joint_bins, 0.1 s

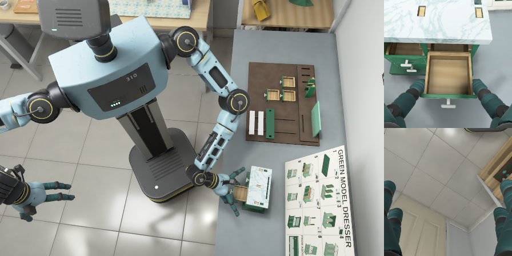R joints 46 103 -26 131 -70 99 125, 315 -356 438, 0 0 -100, 0 100 0, 112, tips 19 -66 131, 19 66 131, -19 66 131, -19 -66 131. L joints 46 26 -88 82 7 -93 -148, 511 219 103, 48 59 -65, 78 -63 1, 112, tips 19 92 115, 19 -92 115, -19 -34 133, -19 36 133. Torso joints 862. Base. Camera 673 15 1261, -40 13 -91, 46 88 -7

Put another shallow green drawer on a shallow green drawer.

128 128 128 128 128 128 128 255 128 128 128 128 128 128 128 128 128 128 128 128 129 129 128 127 129 130 127 255 128 128 128 128 128 128 128 128 128 128 128 128 128 128 128 128
